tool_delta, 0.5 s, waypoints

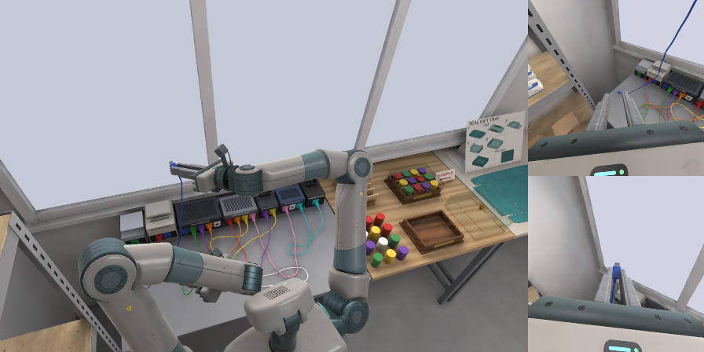R -236 710 732, -83 30 46, 54 24 81, 17. L -208 945 511, -75 57 33, 40 0 92, 30. Base. Camera 1348, 2 71 71, 100 -3 0

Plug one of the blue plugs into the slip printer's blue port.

R500501499500500500483 L500499501500500500500 B501500500
